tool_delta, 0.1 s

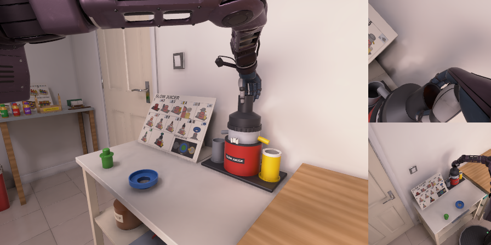R 217 91 682, 0 100 1, 55 -1 83, 44, tips 13 12 104, 18 69 106, 3 69 105, -11 62 102, -23 64 92. Base. Camera 367, 0 24 97, 100 2 0

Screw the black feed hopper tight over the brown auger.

R500501503500499528485t503536487i499478496m501485496r500497499l500500500 B500500500
